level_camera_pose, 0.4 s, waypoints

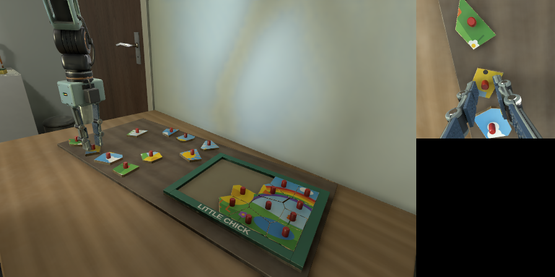R -341 296 614, 0 100 0, 50 0 86, 28. Base. Camera 1061, 2 41 91, 100 -4 0
R415574403500600500550500586028 B500500500

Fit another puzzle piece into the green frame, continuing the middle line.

R415574403500600500550500586001
